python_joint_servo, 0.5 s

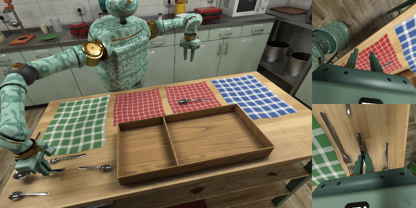R joints 62 99 -66 74 127 -90 -45, 338 -697 34, 1 0 -100, 73 -69 1, 9. L joints 110 52 -81 122 145 -123 23, 430 209 160, 0 -1 -100, 100 -3 0, 34. Torso joints 226. Base. Camera 896 -669 606, -51 58 -63, 78 62 -6
right.servo_j([1.081, 1.729, -1.148, 1.296, 2.225, -1.563, -0.788])
right.gripper.move(0.009)
left.servo_j([1.927, 0.907, -1.422, 2.136, 2.525, -2.152, 0.404])
left.gripper.move(0.034)
torso.move(0.226)
base.move(0.000, 0.000, 0.000)

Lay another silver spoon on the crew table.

right.servo_j([1.081, 1.799, -1.022, 1.496, 2.263, -1.710, -0.574])
right.gripper.move(0.000)
left.servo_j([1.926, 0.908, -1.422, 2.136, 2.524, -2.152, 0.403])
